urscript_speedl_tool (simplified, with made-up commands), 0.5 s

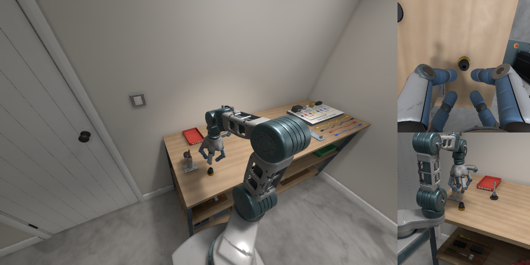R 71 566 485, 0 100 1, -28 0 -96, 40, tips 0 -29 157, 30 0 157, 0 30 157, -31 0 157. Base. Camera 1572, 0 62 78, 100 0 0

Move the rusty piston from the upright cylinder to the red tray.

speedl(in_tool([-0.165, -0.008, -0.101, 0.00, 0.00, -0.14]), a=5)
rq_move(232)
set_thumb([0.000, 0.029, -0.010])
set_index([-0.037, 0.000, -0.014])
set_middle([0.000, -0.036, -0.014])
set_ring([0.037, 0.000, -0.014])
set_base([0.000, 0.000, 0.000])
